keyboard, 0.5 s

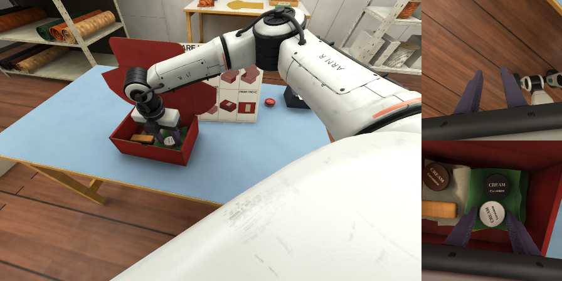R -154 452 357, 3 99 15, 98 0 -21, 58. L -551 324 18, 0 100 0, 83 0 55, 35. Base. Head -32 52. Camera 491, 0 78 62, 100 0 0

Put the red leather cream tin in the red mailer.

R> d21 r85 s12 e1 z3
